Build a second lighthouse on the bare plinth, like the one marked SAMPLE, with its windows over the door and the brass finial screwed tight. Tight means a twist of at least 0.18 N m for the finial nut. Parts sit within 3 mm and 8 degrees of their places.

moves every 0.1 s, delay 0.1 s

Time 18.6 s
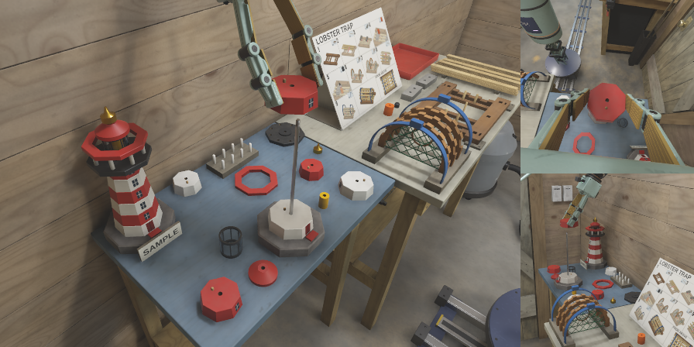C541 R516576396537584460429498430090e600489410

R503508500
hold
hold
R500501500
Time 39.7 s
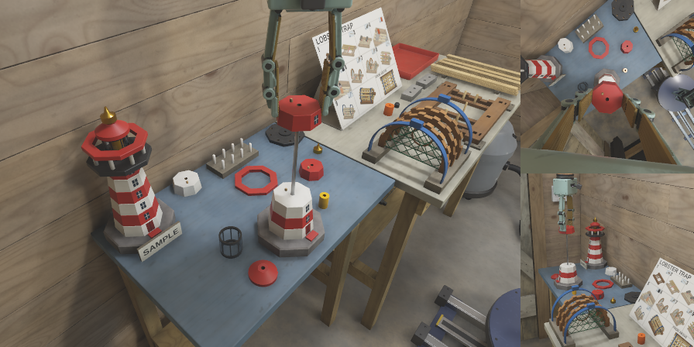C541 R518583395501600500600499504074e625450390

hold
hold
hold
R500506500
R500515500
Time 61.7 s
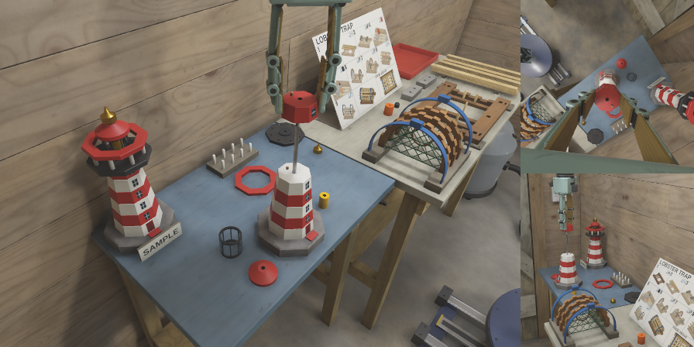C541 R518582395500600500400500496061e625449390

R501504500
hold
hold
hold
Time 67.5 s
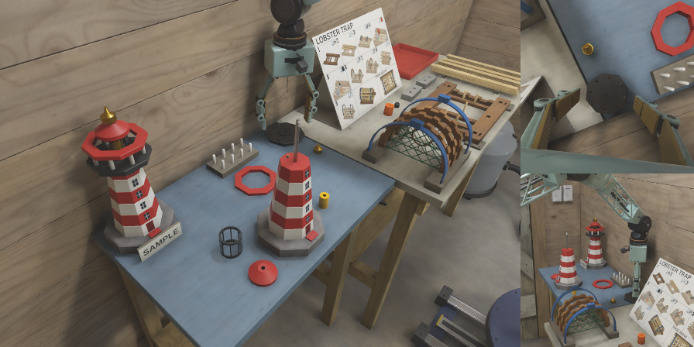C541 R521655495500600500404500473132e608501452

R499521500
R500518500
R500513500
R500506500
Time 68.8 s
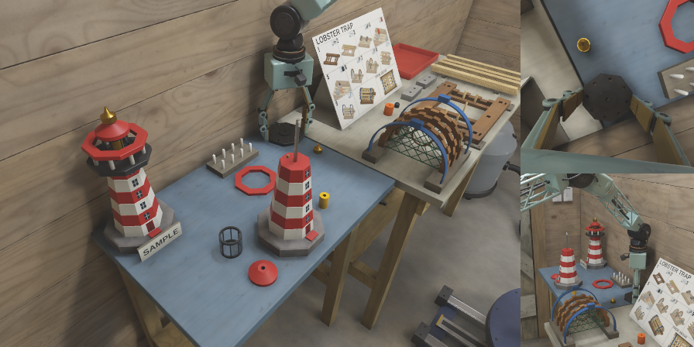C541 R521663495500600500404500473115e606507453

hold
R500496500
R500488500
R500474497
R500460490
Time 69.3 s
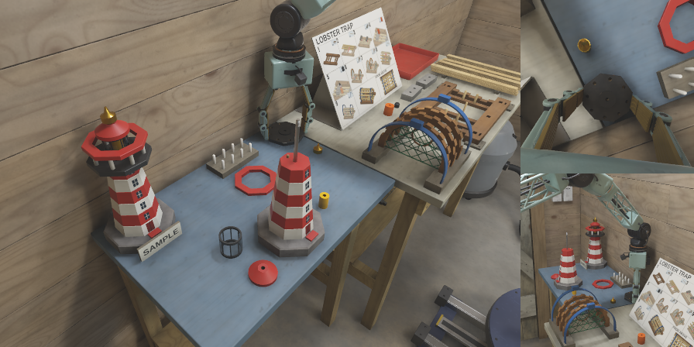C541 R521661495500600500404500473115e606506453

R500452480500501500500
R500452469500502499500
R500456462499503498500
R499459458499503498500
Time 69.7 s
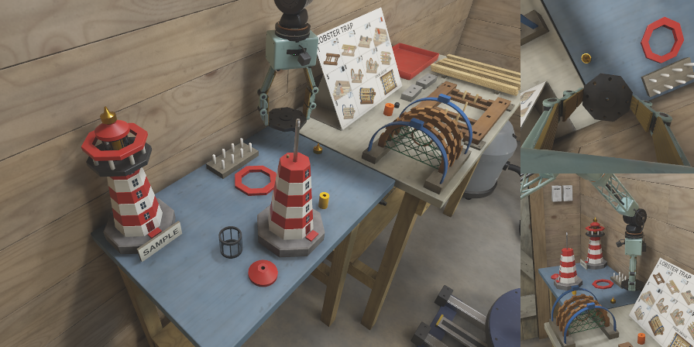C541 R521644488498600501403498475115e610491447

R499459458499503498500
R499460457499503498500
R499460457499503498500
R500460457499503499500
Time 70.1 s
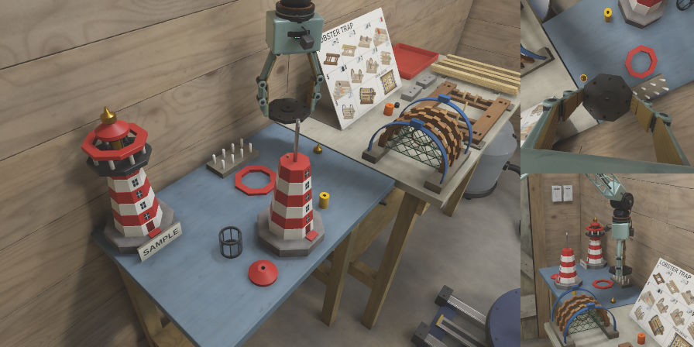C541 R520627471499600501402499479115e613477435

R499459458499502499500
R499459458498502499500
R499460457498503498500
R499460458499503498500
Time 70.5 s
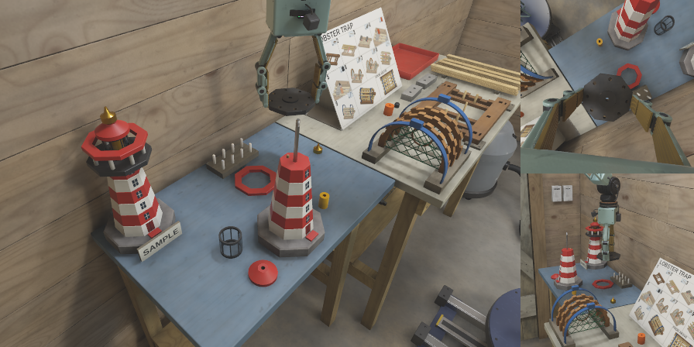C541 R520610454499600501402499483115e618465423

R499460457499503499500
R499460457499503499500
R499462456499503499500
R499464454499503499500
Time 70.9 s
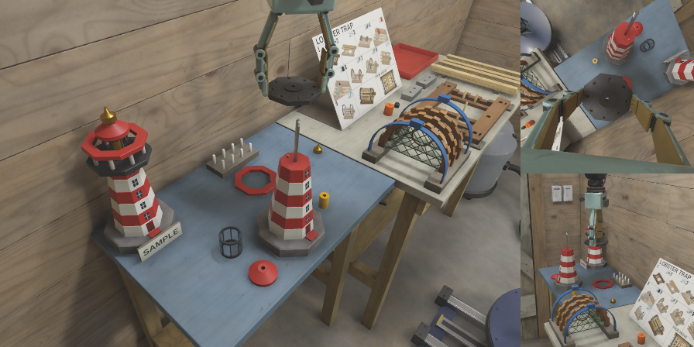C541 R519594436499600501401499487115e623456412

R499468451499503499500
R499473448499503499500
R498482447499503499500
R499492447499502499500
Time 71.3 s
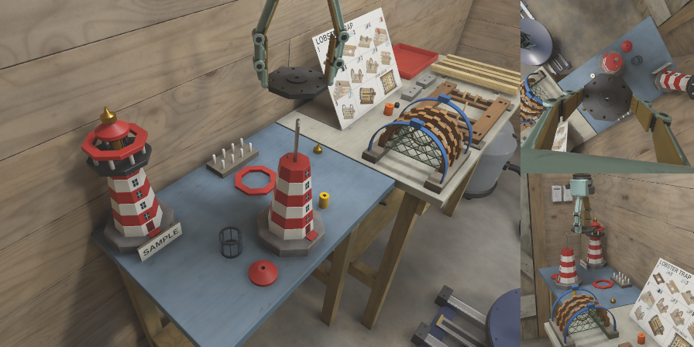C541 R519581417499600501400499492115e627449401

R499502454499502499500
R499508464
R499511477498501500500
R500511489
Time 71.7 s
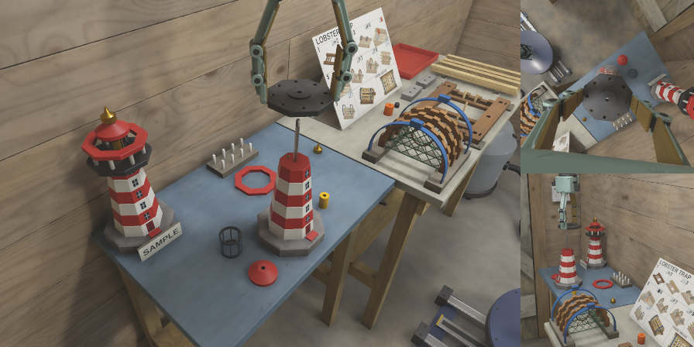C541 R518580398501600502400501495115e626449391

R500508498
R500504501
hold
hold
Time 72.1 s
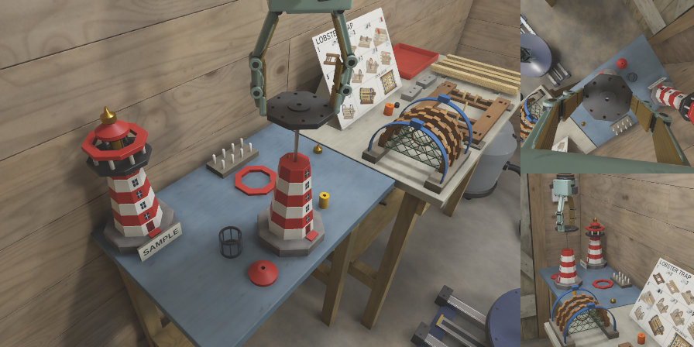C541 R518583395500600500400500496115e625450391

hold
R500504500
R500509499
R500511499
R500508500
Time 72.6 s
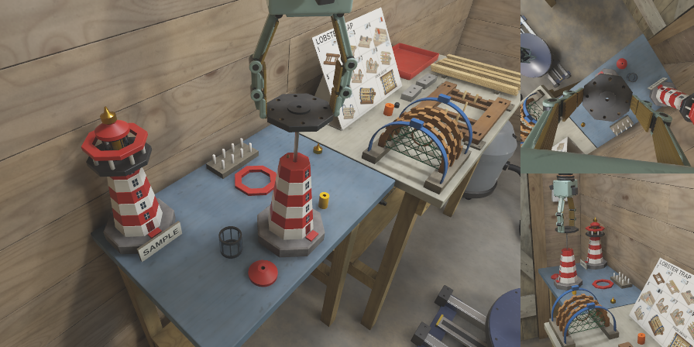C541 R518585395500600500400500496115e625450391

R500503501
R500501500
hold
hold
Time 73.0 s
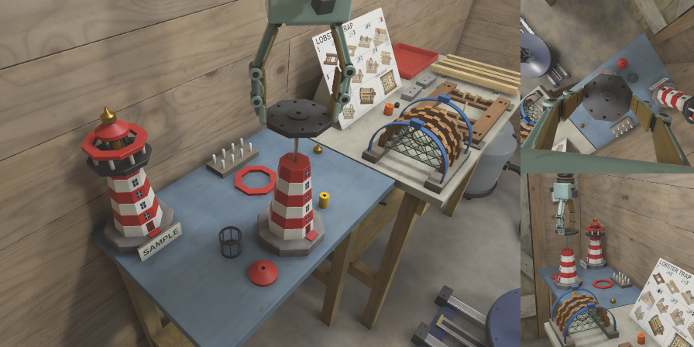C541 R518587395500600500400500496115e624451391

R500506500
R500514500
R499526500
R499533500
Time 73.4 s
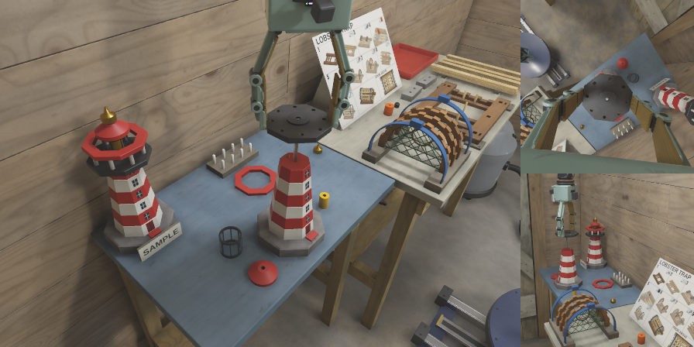C541 R518591395500600500400500496115e623452390

R500536500
R500533501
R500526501
R500520500
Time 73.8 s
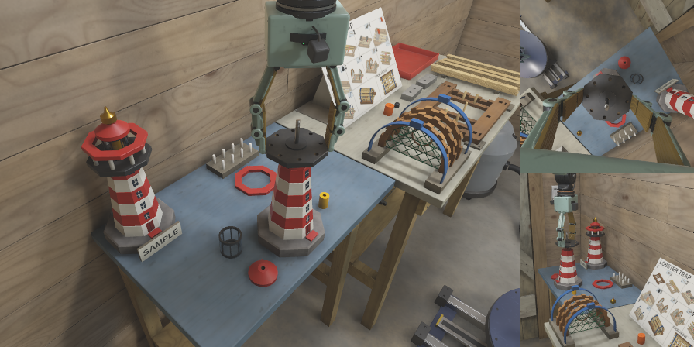C541 R518605395500600500400500496115e618457391

R500513500
R500508500
R500505500
hold
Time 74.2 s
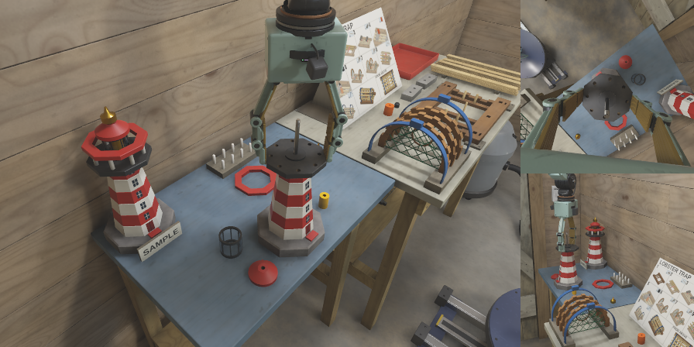C541 R518610395500600500400500496115e616460391

hold
hold
R500500500500500500510
hold
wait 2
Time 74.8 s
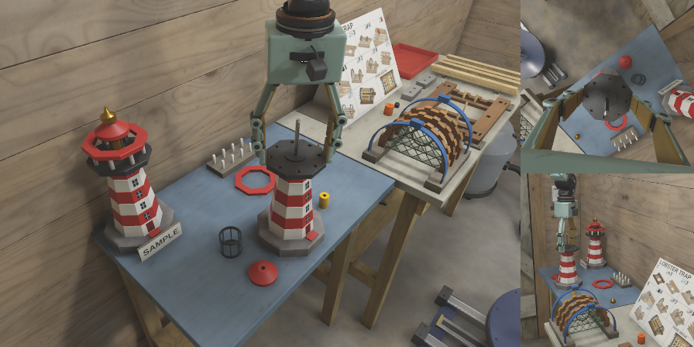C541 R518611395500600500400500496116e616460391

hold
hold
R500497500
R500492500
R500485500
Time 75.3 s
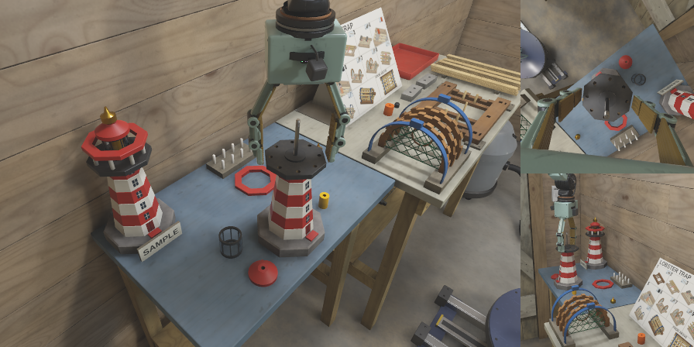C541 R518610395500600500400500496126e616460391

R500477500
R500475500
R500479500
R500490500
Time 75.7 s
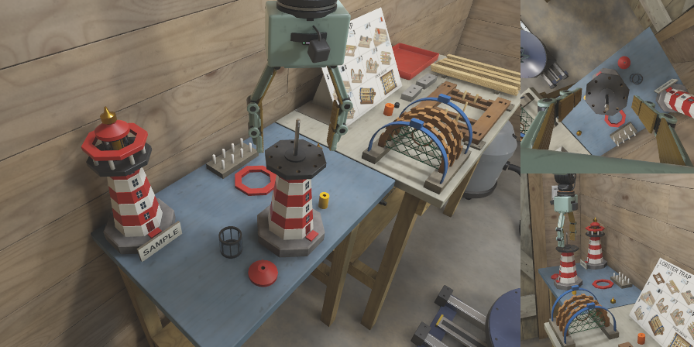C541 R518602395500600500400500496125e619456391

R500497500
hold
hold
hold
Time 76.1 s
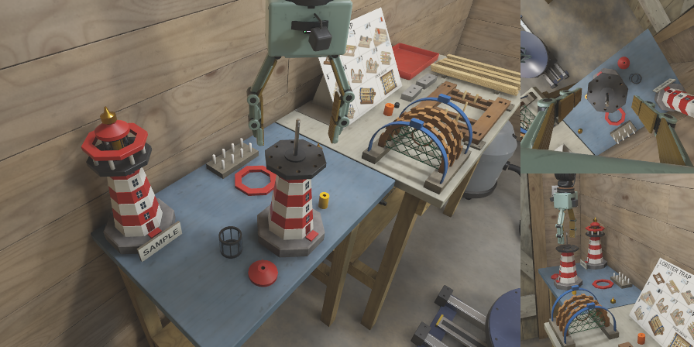C541 R518599395500600500400500496125e620455391

R498496505501499500460
R495494513501498500460
R490498528502495500460
R486507541504493500460
R483514548505491501460
